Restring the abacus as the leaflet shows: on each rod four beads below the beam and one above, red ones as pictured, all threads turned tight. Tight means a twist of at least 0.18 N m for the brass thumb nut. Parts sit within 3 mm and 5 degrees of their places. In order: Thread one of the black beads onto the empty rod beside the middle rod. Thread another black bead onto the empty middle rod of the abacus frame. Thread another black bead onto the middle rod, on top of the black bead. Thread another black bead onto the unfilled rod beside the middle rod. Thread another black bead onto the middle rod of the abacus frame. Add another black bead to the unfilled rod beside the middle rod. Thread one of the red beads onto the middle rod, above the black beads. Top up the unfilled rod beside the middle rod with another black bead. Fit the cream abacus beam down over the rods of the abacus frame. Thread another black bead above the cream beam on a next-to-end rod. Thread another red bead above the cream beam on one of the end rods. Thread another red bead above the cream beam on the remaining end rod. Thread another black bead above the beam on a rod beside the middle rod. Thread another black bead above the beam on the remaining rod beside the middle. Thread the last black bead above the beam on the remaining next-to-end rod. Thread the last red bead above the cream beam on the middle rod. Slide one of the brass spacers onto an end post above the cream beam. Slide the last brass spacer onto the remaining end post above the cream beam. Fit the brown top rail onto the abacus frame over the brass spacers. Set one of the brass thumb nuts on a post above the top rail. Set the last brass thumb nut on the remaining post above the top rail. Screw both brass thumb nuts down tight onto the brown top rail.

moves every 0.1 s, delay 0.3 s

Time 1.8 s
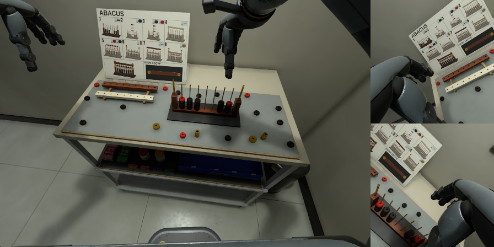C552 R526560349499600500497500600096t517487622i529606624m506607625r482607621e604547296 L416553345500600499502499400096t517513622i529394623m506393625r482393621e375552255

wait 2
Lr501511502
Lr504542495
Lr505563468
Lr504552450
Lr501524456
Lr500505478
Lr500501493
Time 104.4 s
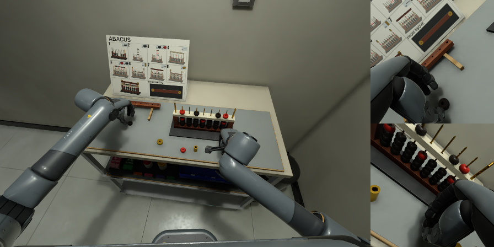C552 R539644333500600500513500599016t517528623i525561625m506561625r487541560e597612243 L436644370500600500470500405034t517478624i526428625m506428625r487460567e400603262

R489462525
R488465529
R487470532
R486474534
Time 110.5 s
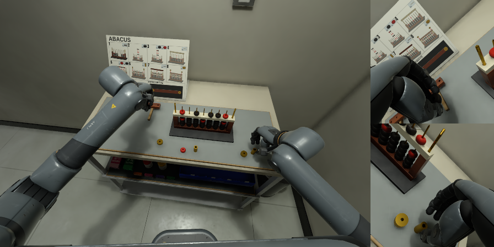C552 R572642331500600500496500600027t517525624i525568625m506568625r487540566e608601224 L465620367500600500478500402016t517470623i525438625m506438625r487459561e410603275

L544490496500497500500
L545495496500497500500
L545500496500498500500
L541504496500498499500
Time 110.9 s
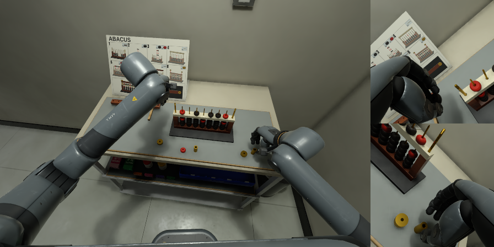C552 R572642331500600500496500600027t517525624i525568625m506568625r487540566e608601224 L483611366500600500482500402016t517470623i525438625m506438625r487459561e421602284

L529507497
L516508499501499500500
L507505499
hold
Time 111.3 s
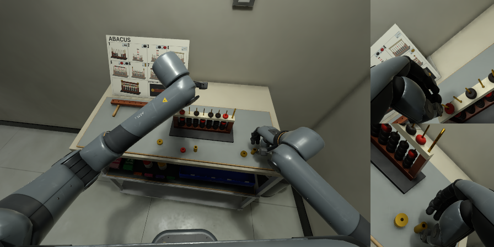C552 R572642331500600500496500600027t517525624i525568625m506568625r487540566e608601224 L501610364500600499486499401016t517470623i525438625m506438625r487459561e433601290

hold
hold
L499505501
L499510501
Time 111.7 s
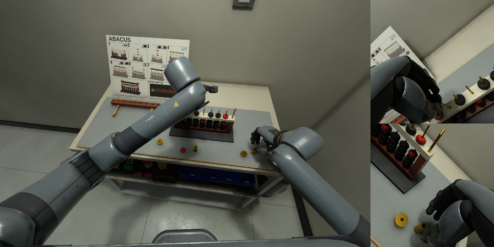C552 R572642331500600500496500600027t517525624i525568625m506568625r487540566e608601224 L506612363500600500487500401016t517470623i525438625m506438625r487459561e436601290

L499512501
L499512500
L500515500e496502497
L500517500
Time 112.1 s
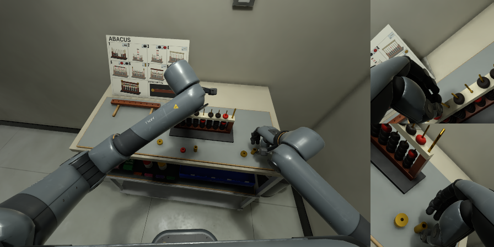C552 R572642331500600500496500600027t517525624i525568625m506568625r487540566e608601224 L506615364500600500487500401016t517470623i525438625m506438625r487459561e436602289

L500518500i500504498r500500499
L500518500
L500511500
hold
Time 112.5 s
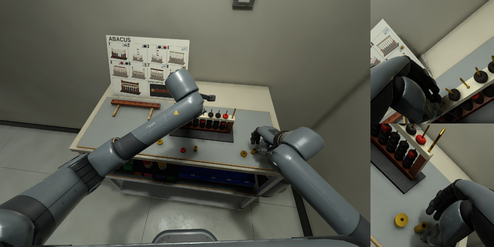C552 R572642331500600500496500600027t517525624i525568625m506568625r487540566e608601224 L506622364500600500487500401016t517470623i525438625m506438625r487459561e434603288

hold
hold
Lt500497500i500501500m500501500
L500498500t500501500i500501500m500501500
L500490500i500499500m500499500
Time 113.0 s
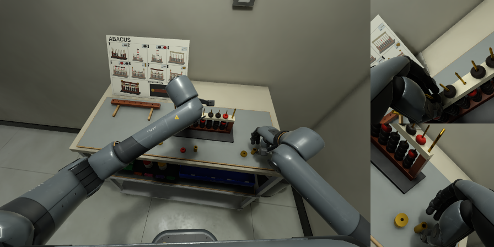C552 R572642331500600500496500600027t517525624i525568625m506568625r487540566e608601224 L506626364500600500487500401016t517471623i525438624m506438625r487459560e434604286

L500480499t500501500i500498500m500498500
L499473495500501500500t500502500i500497500m500497500
L498471490500502500500t500504500i500495500m500494500r500500501
L496485479499503500500t500506500i501493500m500492500r500501504
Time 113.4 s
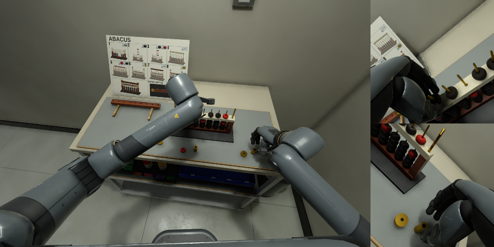C552 R572642331500600500496500600027t517525624i525568625m506568625r487540566e608601224 L506623364500600500487500401018t517472624i525437624m506437625r487459560e434604287

L493502468499504500500i501494500r500501505
L491518463500505500500r500501505e478515476
L491528463500505500500i500498500r500500503
L492537467500505501500
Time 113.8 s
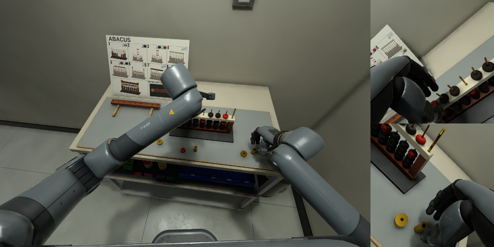C552 R572642331500600500496500600027t517525624i525568625m506568625r487540566e608601224 L505614357500600500483500401029t517477624i526431624m506430625r487460562e433603287

L494541471499505501500
L495542476499505500500
L496540479499505500500
L497531485500503500500
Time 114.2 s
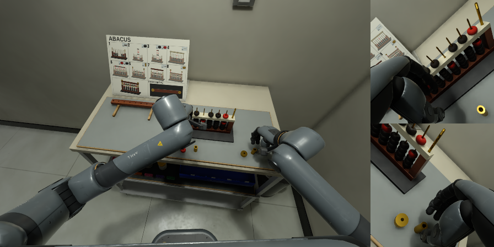C552 R572641331500600500496500600027t517525624i525568625m506568625r487540566e608601224 L501627342500600501476500403034t517478624i526428624m506428625r487460566e424610275

L498522492500502500500
L499511497
L499503499
hold
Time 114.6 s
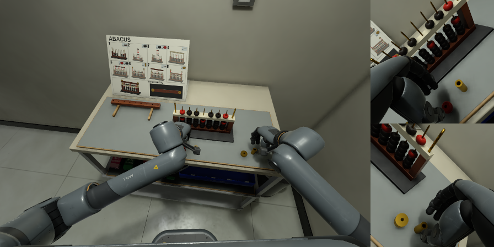C552 R572641331500600500496500600027t517525624i525568625m506568625r487540566e608601224 L500642334500600500470500404034t517478624i526428624m506428625r487460566e418613264

L500500500
L500501500t500496500i500502500m500504500
L500507500t500494500i500504500m500506500
L499514499e497500497
L499518499t500495500i500504500m500506500e497500496
